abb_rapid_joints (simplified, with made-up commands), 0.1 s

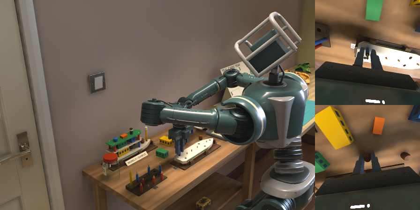R joints 91 8 -108 82 -87 72 -106, 464 15 25, 1 0 -100, -1 -100 0, 20. L joints 102 44 -115 121 89 -72 75, 375 164 65, 0 1 -100, 0 -100 -1, 20. Torso joints 350. Base. Camera -479 1213 817, 64 -68 -36, -73 -68 -2
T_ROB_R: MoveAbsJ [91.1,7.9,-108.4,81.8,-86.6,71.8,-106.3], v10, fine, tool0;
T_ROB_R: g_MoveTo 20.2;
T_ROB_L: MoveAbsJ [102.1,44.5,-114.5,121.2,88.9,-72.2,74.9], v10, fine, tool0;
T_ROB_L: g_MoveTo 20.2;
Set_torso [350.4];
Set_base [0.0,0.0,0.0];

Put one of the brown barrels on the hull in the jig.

T_ROB_R: MoveAbsJ [93.3,10.1,-107.7,87.0,-86.1,73.0,-103.6], v300, fine, tool0;
T_ROB_R: g_MoveTo 0.3;
T_ROB_L: MoveAbsJ [102.5,44.7,-114.2,121.4,89.4,-72.6,74.7], v20, fine, tool0;
Set_base [-0.2,0.1,0.0];
